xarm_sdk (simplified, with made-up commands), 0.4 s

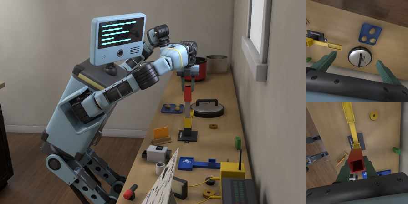R 535 0 267, 0 0 -100, 100 -1 0, 35. L 403 318 309, 21 -1 -98, -1 100 -1, 110. Base. Camera 650 -1683 792, -16 93 -33, 99 16 -3
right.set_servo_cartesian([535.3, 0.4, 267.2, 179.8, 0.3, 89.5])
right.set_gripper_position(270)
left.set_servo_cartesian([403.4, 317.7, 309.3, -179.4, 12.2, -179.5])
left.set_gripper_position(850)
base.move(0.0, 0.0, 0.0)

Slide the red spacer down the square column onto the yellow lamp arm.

right.set_servo_cartesian([535.2, 0.6, 255.1, 179.8, 0.3, 89.6])
right.set_gripper_position(185)
left.set_servo_cartesian([403.3, 317.7, 309.2, -179.4, 12.2, -179.6])
base.move(0.0, 0.2, 0.0)
